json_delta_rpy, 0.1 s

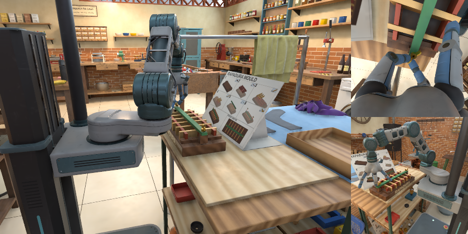R 393 352 904, 2 -1 -100, -89 46 -2, 0, tips 0 -9 157, 109 0 150, 0 9 157, -99 0 156. Base. Camera 123 -736 1187, 22 92 -31, 97 -23 -1

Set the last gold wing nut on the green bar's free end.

{"arm": {"position": {"x": 0.0, "y": 0.1, "z": 0.9}}}
